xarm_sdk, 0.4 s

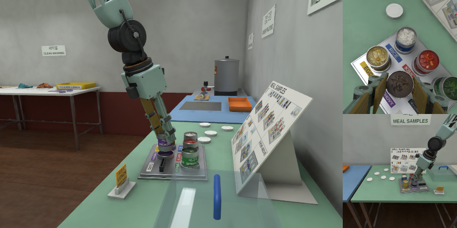R 692 245 954, 34 12 -93, 35 -94 0, 50. Base. Camera 493 -476 1205, 29 93 -23, 95 -30 -2
arm.set_servo_cartesian([691.9, 244.9, 954.2, 179.9, -21.0, 20.5])
arm.set_gripper_position(243)
base.move(0.0, 0.0, 0.0)

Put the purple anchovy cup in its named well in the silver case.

arm.set_servo_cartesian([691.6, 244.9, 945.0, 180.2, -21.7, 20.4])
arm.set_gripper_position(199)
base.move(0.1, 0.2, 0.0)
